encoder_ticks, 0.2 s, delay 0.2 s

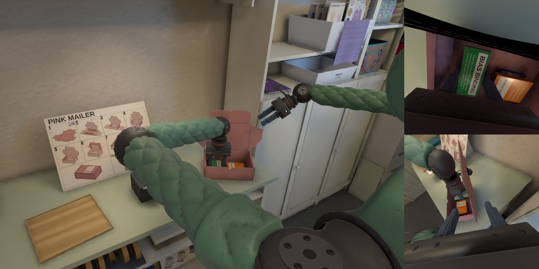R joints 89 61 -93 99 121 -44 -42, 854 -279 229, 30 71 -64, 91 -42 -4, 60. L joints 85 15 -103 77 88 -75 39, 865 -69 20, 0 0 -100, -41 -91 0, 50. Torso joints 648. Base. Camera -66 473 782, 78 -39 -49, -42 -91 4
3060,2743,986,3172,3424,1546,1571,60,3019,2217,876,2922,3052,1198,2488,50,648,0,0,2048

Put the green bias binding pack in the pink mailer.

3060,2743,986,3172,3424,1546,1571,60,3019,2216,876,2921,3053,1197,2487,57,648,0,0,2048
